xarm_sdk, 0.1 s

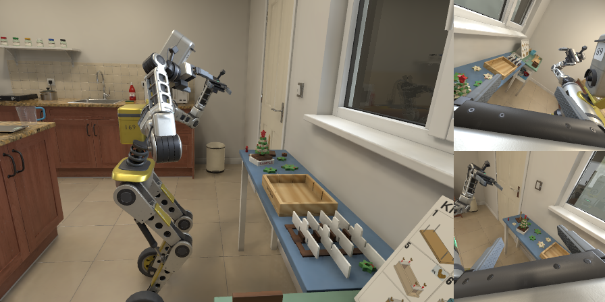R 230 -213 1235, 69 66 -29, 71 -56 42, 110. L 360 255 1190, 17 -97 -18, -93 -22 30, 110. Base. Camera 219 -1285 1276, 12 95 -28, 99 -11 3
right.set_servo_cartesian([230.1, -213.5, 1235.3, 124.5, -59.1, 103.2])
right.set_gripper_position(850)
left.set_servo_cartesian([359.7, 255.1, 1190.3, 121.0, -69.2, -19.4])
left.set_gripper_position(850)
base.move(0.0, 0.0, 0.0)

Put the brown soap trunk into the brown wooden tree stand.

right.set_servo_cartesian([230.2, -213.5, 1235.7, 124.5, -59.1, 103.1])
left.set_servo_cartesian([359.7, 255.2, 1190.7, 121.0, -69.2, -19.5])
base.move(2.9, 0.0, -0.3)
